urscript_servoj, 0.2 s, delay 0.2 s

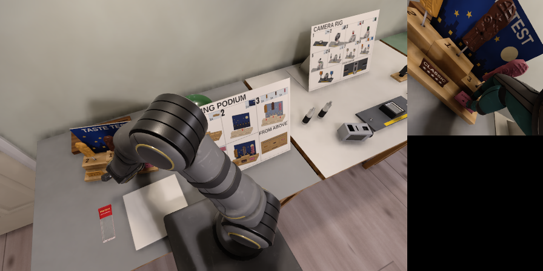R joints -44 30 1 122 -73 37 126, 402 207 49, -1 -7 -100, 95 -31 1, 0, tips 13 33 104, 14 43 105, 6 38 54. Torso joints 541. Base. Head -23 55. Camera 5 132 722, 52 -22 -82, -39 -92 0
servoj([-0.7642, 0.5183, 0.0237, 2.1207, -1.2764, 0.6495, 2.1919])
rq_move(255)
set_thumb([0.013, 0.033, 0.104])
set_index([0.014, 0.043, 0.105])
set_middle([0.006, 0.038, 0.054])
set_torso([0.541])
set_base([0.000, 0.000, 0.0000])
set_head([-0.3978, 0.9679])

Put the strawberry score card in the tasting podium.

servoj([-0.7692, 0.4957, -0.0234, 2.1938, -1.4266, 0.5377, 2.3775])
set_thumb([0.014, 0.040, 0.102])
set_index([0.015, 0.039, 0.103])
set_base([0.000, 0.000, 0.0001])
set_head([-0.3955, 0.9650])
